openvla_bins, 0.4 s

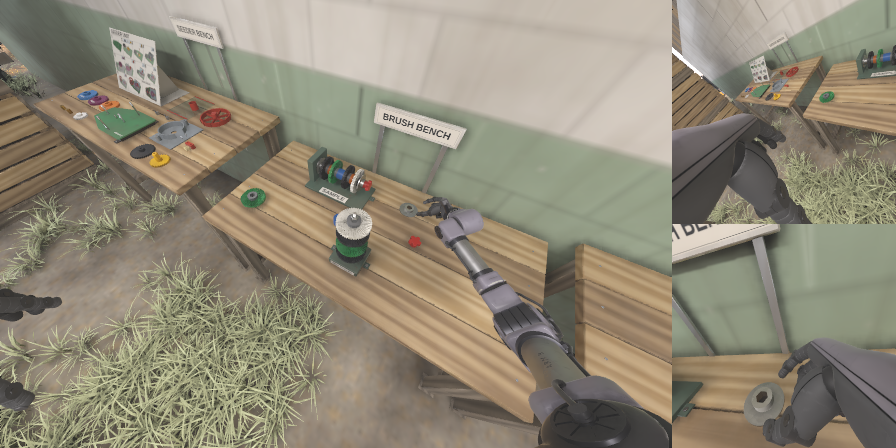R 357 -62 913, -58 8 81, 63 -59 51, 37, tips 15 11 124, 24 81 125, 5 44 74, -11 40 66, -27 38 59. L -383 156 282, 0 57 82, 46 73 -51, 96, tips 15 12 123, 26 -105 124, 5 -106 125, -16 -106 122, -40 -102 103. Base. Head -27 55. Camera 781, 0 -57 -82

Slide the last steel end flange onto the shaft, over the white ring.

128 128 128 128 128 128 97 128 128 128 128 128 128 128 128 128 128 128 128 128 128 128 128 128 128 128 128 128 255 128 128 128 128 128 128 128 128 128 128 128 128 128 128 128 124 111 133 128 128
